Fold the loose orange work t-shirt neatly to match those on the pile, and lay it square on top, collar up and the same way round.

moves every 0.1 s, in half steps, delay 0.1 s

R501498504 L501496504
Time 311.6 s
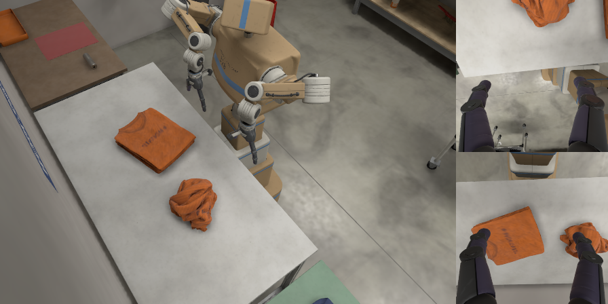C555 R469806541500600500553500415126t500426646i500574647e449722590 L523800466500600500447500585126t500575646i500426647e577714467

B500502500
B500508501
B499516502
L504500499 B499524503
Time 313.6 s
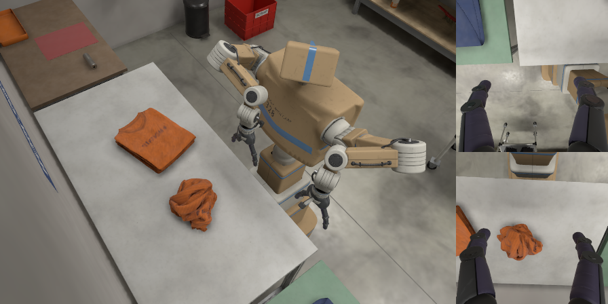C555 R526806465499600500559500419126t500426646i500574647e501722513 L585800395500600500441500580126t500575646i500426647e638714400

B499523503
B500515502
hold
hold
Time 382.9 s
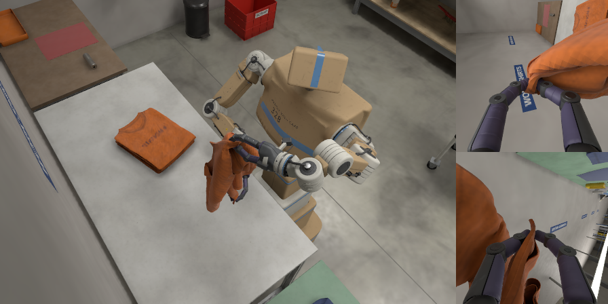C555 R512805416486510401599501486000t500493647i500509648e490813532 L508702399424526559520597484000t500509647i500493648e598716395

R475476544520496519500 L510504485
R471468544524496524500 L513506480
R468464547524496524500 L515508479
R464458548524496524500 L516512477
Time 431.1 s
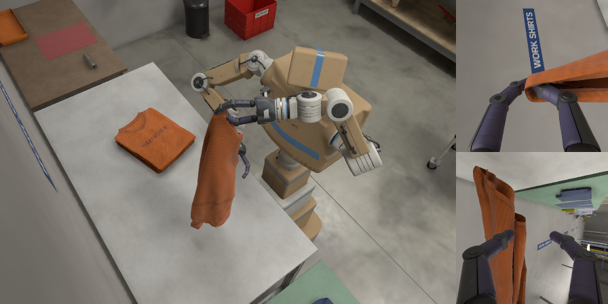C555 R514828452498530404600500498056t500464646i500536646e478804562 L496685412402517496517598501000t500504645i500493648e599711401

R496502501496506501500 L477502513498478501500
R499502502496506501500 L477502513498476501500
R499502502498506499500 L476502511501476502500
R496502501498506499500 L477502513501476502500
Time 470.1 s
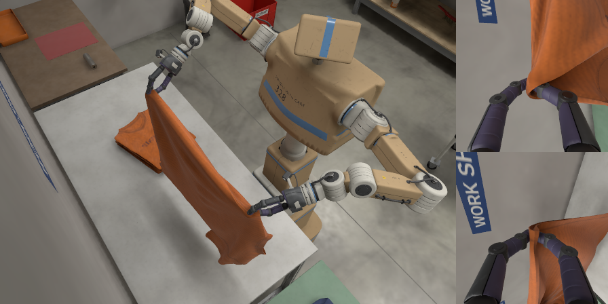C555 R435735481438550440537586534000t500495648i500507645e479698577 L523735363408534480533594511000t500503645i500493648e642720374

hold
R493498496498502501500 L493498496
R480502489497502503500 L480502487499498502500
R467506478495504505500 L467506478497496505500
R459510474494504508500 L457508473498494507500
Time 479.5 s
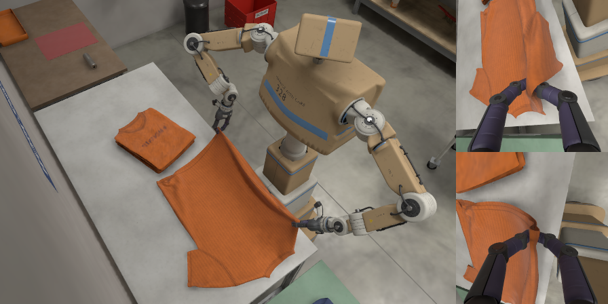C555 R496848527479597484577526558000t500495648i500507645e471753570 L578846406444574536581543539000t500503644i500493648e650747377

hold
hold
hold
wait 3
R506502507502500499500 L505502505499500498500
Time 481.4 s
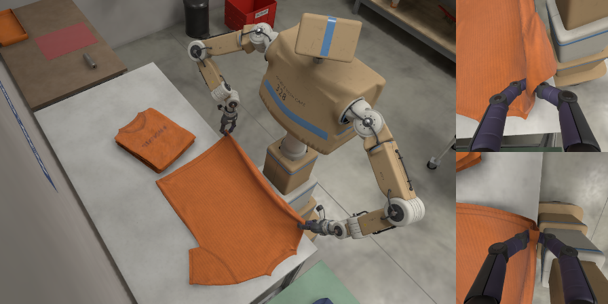C555 R506864535494600496580508560000t500495648i500507645e475763571 L588865412453577544584524548000t500503644i500493648e643757378

R498522501504500493500 L503538503509490489500
R498516501503500495500 L502530501508492491500
R498512501503500497500 L502522499505494495500
L502510501
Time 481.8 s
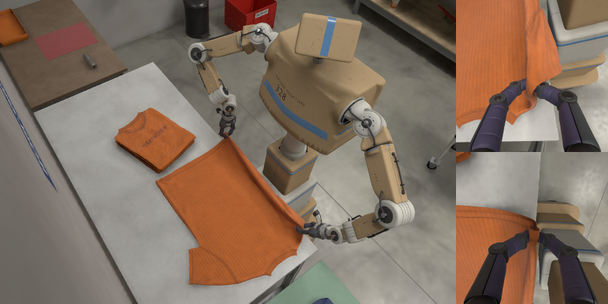C555 R505868534497600498580503560000t500495648i500507645e475764569 L588871412455577546583517553000t500503644i500493648e639763380

L501500502499500498500
hold
L501498502
hold
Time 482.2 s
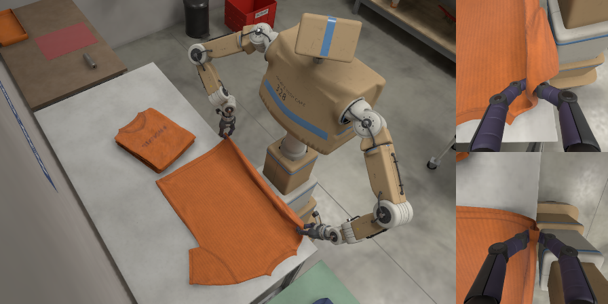C555 R505868534497600498580504560000t500495648i500507645e475764568 L588871412455577546583517553000t500503644i500493648e639763380

hold
hold
hold
hold
R501500502
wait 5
R495494497501500498500 L500498500502498499500
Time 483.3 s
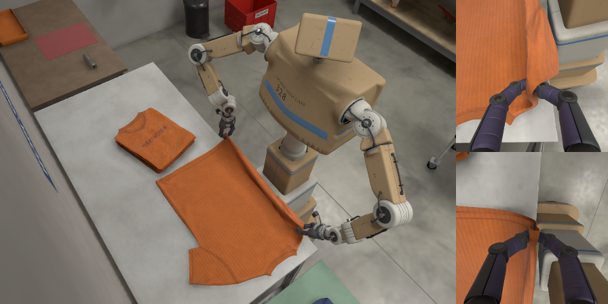C555 R505868534497600498580503560000t500495648i500507645e475764568 L588871412455577546583517553000t500503644i500493648e639763380

R489490491503500495500 L497500497504498499500
R481488485504500493500 L494500493508498498500
R474490480506500492500 L491502492510496497500
R469494480506500490500 L489504491508496498500
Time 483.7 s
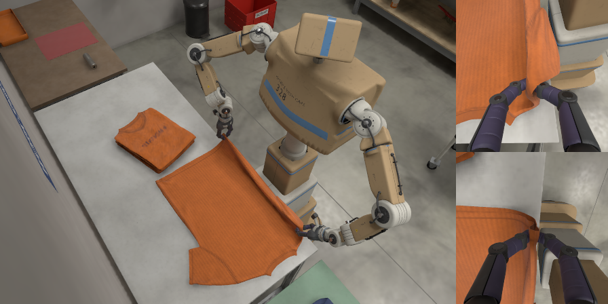C555 R501866531501600501580498560000t500495648i500507645e474762565 L587872411455575548582513555000t500503644i500493648e637764380

R469496478506500490500 L487504489508496498500
R471500479506500490500 L486504487509494495500
R471506477508500491500 L484506488509494493500
R469510480508500491500 L484506486509494493500
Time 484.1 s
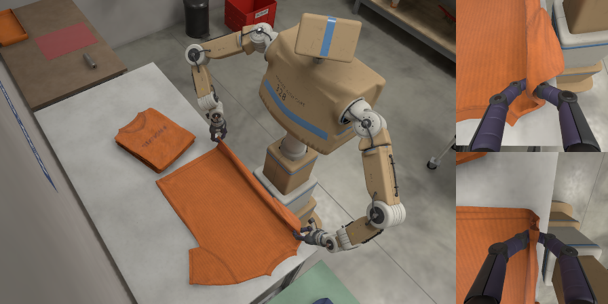C555 R494867526509599507580489559000t500495648i500507645e473761560 L583874408456573552580506559000t500503644i500493648e634767381

R469510478506500492500 L482506487509494493500
R472512481506498490500 L484506486509492493500
R472516481507498490500 L482506487509492493500
R474518482508500491500 L484510486509492493500
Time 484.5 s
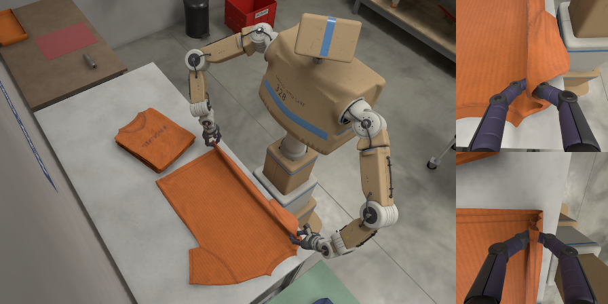C555 R489870522516598511578481559000t500495648i500507645e473762551 L580875405457572554578499563000t500503644i500493648e629770382

R477520484508500491500 L484512488507492494500
R477524486508500491500 L487514489506492492500
R479526485506500492500 L489514491506492492500
R482528488506500490500 L489516491508492491500
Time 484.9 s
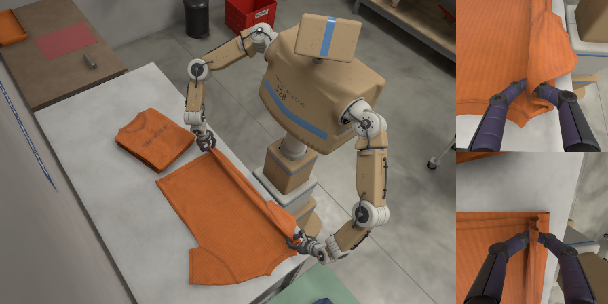C555 R484876518522596516577472558000t500495648i500507645e477766540 L577879402457571556574492567000t500503644i500493648e624775385

R485528492506500492500 L490516493506494492500
R488524493507500494500 L493512496505494495500
R490516494 L495508497503494497500
R495506497
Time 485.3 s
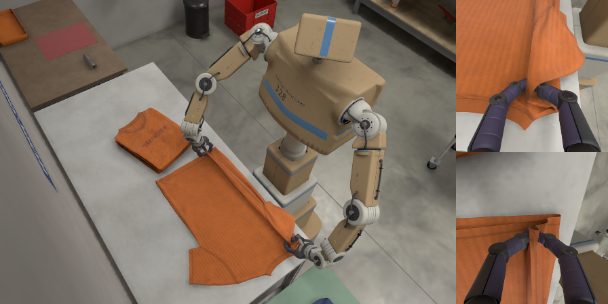C555 R481881516528594520575465556000t500495648i500507645e486773528 L575882400457570557570485570000t500503644i500492648e620779389

R499500502500500500500
hold
hold
hold
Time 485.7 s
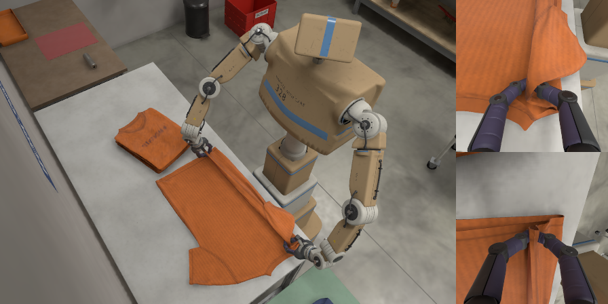C555 R481882516528594520575465556000t500495648i500507645e487774527 L575882400457570557570486570000t500503644i500492648e619780389

hold
hold
hold
R504496505
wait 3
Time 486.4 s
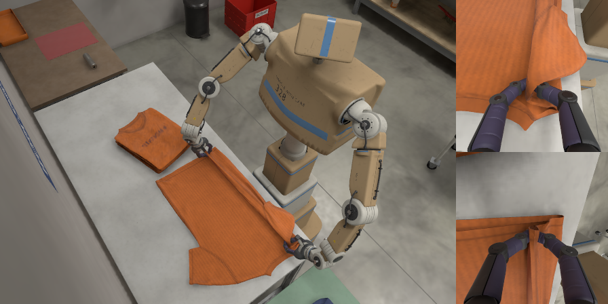C555 R481882516528594520575465556000t500495648i500507645e487773528 L575882400457570557570486570000t500503644i500492648e619780389

Lt500475483i500544465
Lt500493494i500523484
Lt500515500i500493496
Lt500523502i500482498
Lt500524503i500479499
Lt500513501i500484501
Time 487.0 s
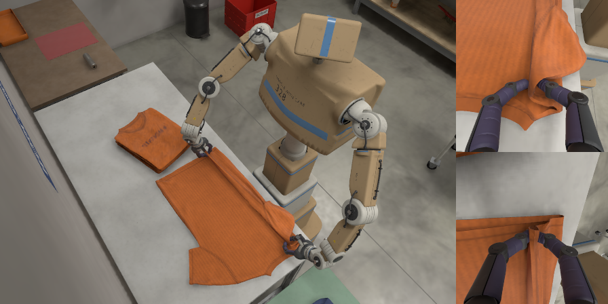C555 R481882516528594520575465556000t500495648i500507645e487773528 L575882400457570557570486570034t500527646i500476646e619780389

Lt500503500i500494501
hold
Li500501500
Lt500499500i500501500
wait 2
L507494494
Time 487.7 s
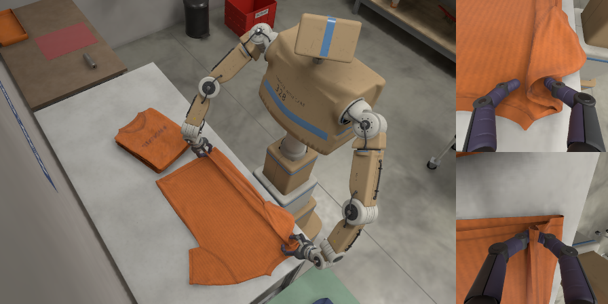C555 R481882516528594520575465556000t500495648i500507645e487773528 L575882400457570557570486570036t500527646i500474647e619780389

L514488484
L523478471
L526470468
L522460475496502499500
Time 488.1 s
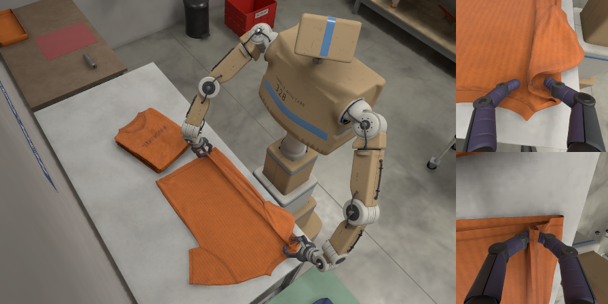C555 R481882516528594520575465556000t500495648i500507645e487773528 L578880395458570557570485570036t500527646i500474647e622777386

L516454491491506498500
L515454516484510496500e527430457
L513458538479512493500
L512460551479510493500
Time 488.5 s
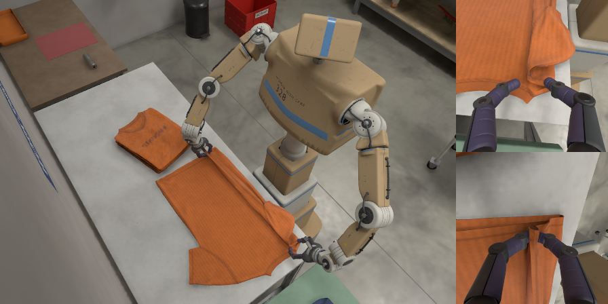C555 R481882516528594520575465556000t500495648i500507645e487774528 L582871396463578551574491567036t500527646i500474647e629763378

L514466556481512493500
L512472557482512495500
L508476558482510495500
L505484561484508496500
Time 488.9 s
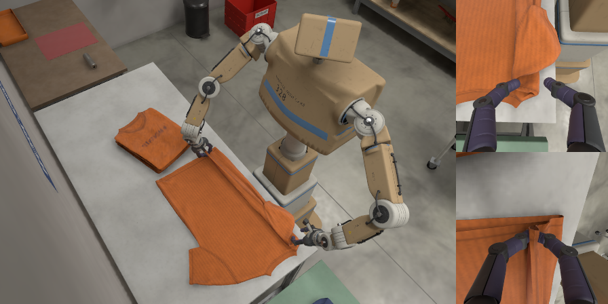C555 R481882516528594520575465556000t500495648i500507645e487774528 L585865407470586542578497562036t500527646i500474647e634755376

L503492562489508497500e503508503
L499498563493504498500e495518505
L496502559
L494508560500500500500
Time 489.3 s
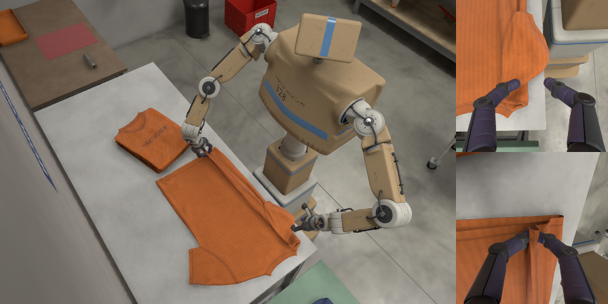C555 R481882516528594520575465556000t500495648i500507645e487774528 L585865420472589537580500560036t500527646i500474647e633758377

L492512559
L490514559
L488516553
L491516542
